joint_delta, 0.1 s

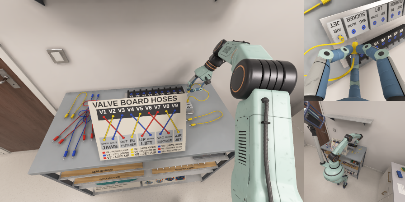R joints 18 45 58 28 81 -71, 596 -82 1011, -2 45 -89, 70 65 31, 9, tips 0 -11 147, 11 6 146, -11 8 147. Torso joints 275. Base. Camera 52 201 1524, 67 -7 -74, -10 -99 0

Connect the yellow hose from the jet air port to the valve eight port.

R413491476349395577491t500510495i486492492m514490492 B500500500
